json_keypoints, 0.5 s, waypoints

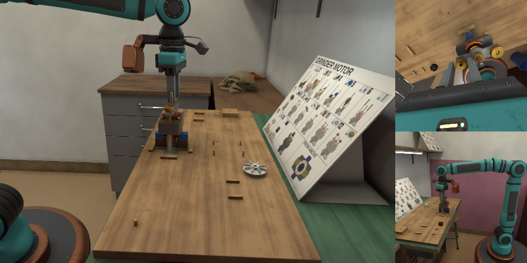R 561 221 162, 0 0 -100, 5 -100 0, 30. Camera 807 -484 357, -22 90 -38, 97 25 2
{"arm": {"points": [560.5, 220.8, 282.2, 559.6, 246.4, 162.3, 562.2, 195.9, 162.2]}}

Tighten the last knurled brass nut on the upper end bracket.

{"arm": {"points": [561.2, 221.9, 282.2, 578.2, 232.6, 162.2, 544.4, 210.3, 162.3]}}
